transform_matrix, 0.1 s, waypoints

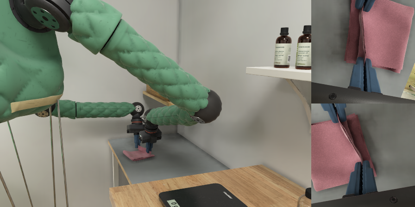R 749 -5 836, 18 26 -95, 90 -42 5, 2. L 772 95 833, -25 -23 -94, -90 42 13, 2. Base. Camera -360 -895 1360, 78 60 -18, 61 -80 0
right matrix: 0.389 0.904 0.178 0.749 0.868 -0.424 0.257 -0.005 0.308 0.055 -0.950 0.836; gripper: 0.002
left matrix: -0.365 -0.898 -0.245 0.772 -0.878 0.420 -0.230 0.095 0.309 0.132 -0.942 0.833; gripper: 0.002
base: 0.000 0.000 0.000

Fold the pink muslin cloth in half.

right matrix: 0.388 0.904 0.179 0.748 0.869 -0.423 0.257 -0.005 0.308 0.055 -0.950 0.835; gripper: 0.001
left matrix: -0.366 -0.899 -0.241 0.774 -0.878 0.420 -0.230 0.094 0.308 0.128 -0.943 0.831
